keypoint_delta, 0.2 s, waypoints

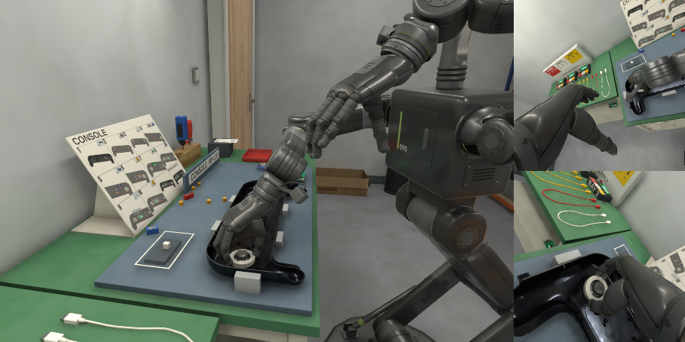R -30 391 573, -1 100 1, -94 0 -34, 47, tips 15 15 124, 23 77 125, 7 78 125, -10 43 56, -22 41 51. L 144 115 462, 0 100 0, 99 0 13, 96, tips 15 12 123, 21 -106 124, 4 -106 125, -13 -107 122, -28 -104 102. Base. Camera 428, 0 32 95, 100 -1 0

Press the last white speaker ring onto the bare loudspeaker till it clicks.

R500507501487500493515501503t502532492i499483497m500486496r500500500l500500500 L500500500500500499500500499 B500500500
